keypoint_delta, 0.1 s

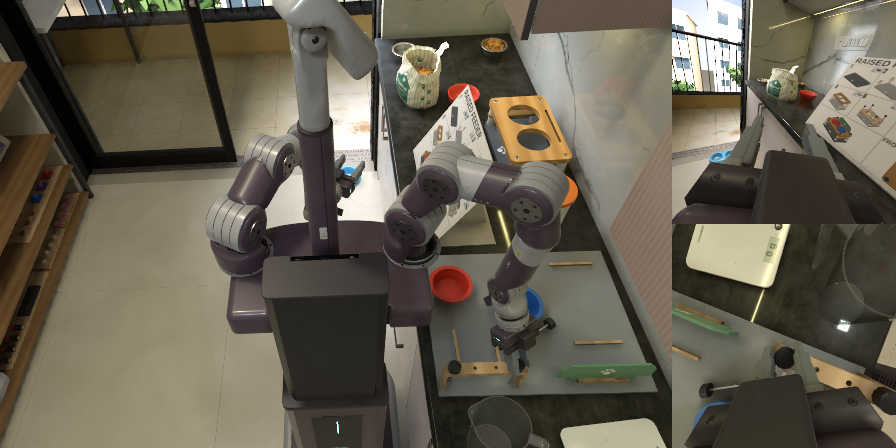R 374 1142 526, 24 90 -38, -85 0 -53, 28. L 7 1135 1192, 47 0 89, 89 1 -47, 56. Base. Camera 1260, -3 77 64, 100 4 0

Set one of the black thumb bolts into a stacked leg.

R500477500477500484524500514 L500500500 B500500500
